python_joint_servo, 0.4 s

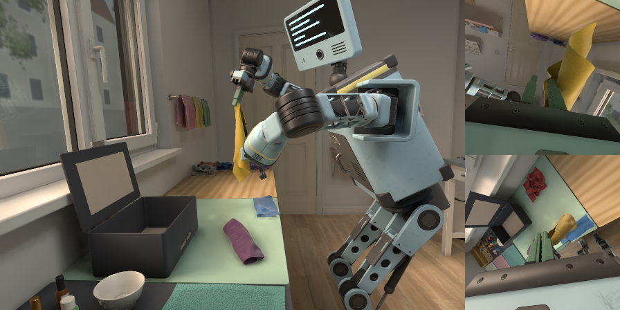R joints 144 21 -82 92 98 -89 -78, 519 -27 441, 38 19 -91, -40 -85 -34, 2. L joints 121 45 -117 116 43 19 35, 450 3 233, 10 -99 -14, 100 10 -1, 23. Torso joints 410. Base. Camera 396 1146 389, 12 -98 -14, -99 -12 -5
right.servo_j([2.508, 0.366, -1.433, 1.600, 1.717, -1.556, -1.363])
right.gripper.move(0.002)
left.servo_j([2.104, 0.782, -2.050, 2.033, 0.756, 0.330, 0.615])
left.gripper.move(0.023)
torso.move(0.410)
base.move(0.000, 0.000, 0.000)

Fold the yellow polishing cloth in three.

right.servo_j([2.508, 0.366, -1.433, 1.601, 1.717, -1.556, -1.364])
right.gripper.move(0.000)
left.servo_j([2.126, 0.761, -2.074, 2.001, 0.743, 0.364, 0.644])
left.gripper.move(0.009)
